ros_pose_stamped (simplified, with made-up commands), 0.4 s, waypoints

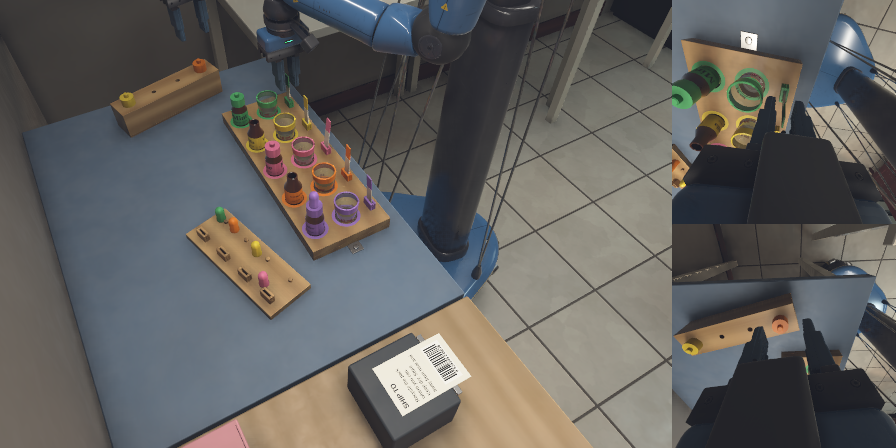R 481 -240 145, 0 0 -100, -95 -30 0, 46. L 322 -68 89, 0 0 -100, -99 -16 0, 22. Base. Camera 555 880 792, -22 -60 -77, -94 34 0
right_pose: {position: {x: 0.4810, y: -0.2402, z: 0.1447}, orientation: {x: -0.807, y: 0.590, z: 0.002, w: 0.001}}
right_gripper: {position: 0.0459}
left_pose: {position: {x: 0.3217, y: -0.0680, z: 0.0888}, orientation: {x: -0.762, y: 0.647, z: 0.000, w: 0.000}}
left_gripper: {position: 0.0220}
base: {forward: 0.0000, left: 0.0000, turn_left: 0.000}

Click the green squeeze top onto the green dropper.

right_pose: {position: {x: 0.4810, y: -0.2401, z: 0.1446}, orientation: {x: -0.807, y: 0.590, z: 0.002, w: 0.000}}
left_pose: {position: {x: 0.3247, y: -0.0647, z: 0.1269}, orientation: {x: -0.762, y: 0.647, z: -0.001, w: 0.000}}
base: {forward: 0.0001, left: -0.0001, turn_left: 0.000}
